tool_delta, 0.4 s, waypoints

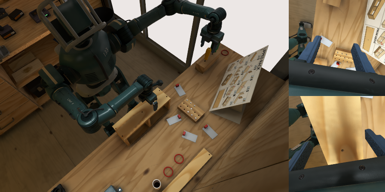R -57 953 489, 1 100 1, 69 0 -73, 110. L 296 835 765, -1 100 -1, 72 0 -69, 64. Base. Camera 1147, -7 87 49, 100 8 0

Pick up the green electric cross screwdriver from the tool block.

R500500500 L573510511500501435500 B500500500
